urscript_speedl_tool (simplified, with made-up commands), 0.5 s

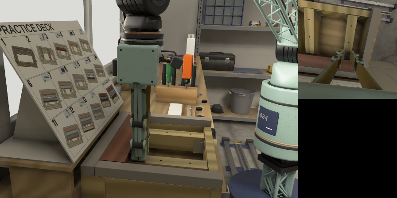R -12 294 604, 1 100 0, -14 0 -99, 23. Base. Camera 388, 1 28 96, 100 -3 0

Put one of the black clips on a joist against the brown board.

speedl(in_tool([-0.005, 0.001, -0.001, 0.00, 0.00, 0.00]), a=5)
rq_move(206)
set_base([0.000, 0.000, 0.000])
